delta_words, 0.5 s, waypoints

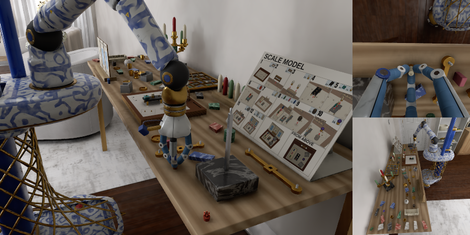R -5 444 700, 0 100 0, 11 0 99, 8, tips 0 -13 146, 10 6 146, -10 6 146. Base. Camera 1231, 0 40 92, 100 0 0

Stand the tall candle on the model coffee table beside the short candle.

R up 31 away 3 close 8t500503499i496498498m504498498 B500500500
